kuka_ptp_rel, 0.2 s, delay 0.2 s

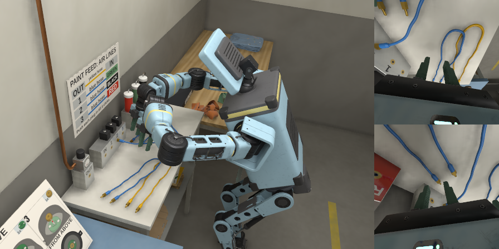R joints 123 -8 -91 52 93 -73 2, 609 128 62, 17 26 -95, -85 53 -1, 34. L joints 133 44 -97 109 87 -102 130, 507 264 95, 11 30 -95, -92 38 1, 34. Torso joints 378. Base. Camera 75 1374 1059, 18 -80 -57, -96 -27 8

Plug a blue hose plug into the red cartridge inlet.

R: PTP_REL {A1 -1.14, A2 -0.81, A3 -1.47, A4 -0.20, A5 -2.55, A6 1.85, A7 0.78}
L: PTP_REL {A1 0.01, A2 -0.08, A3 0.00, A4 -0.01, A5 0.02, A6 -0.04, A7 0.06}
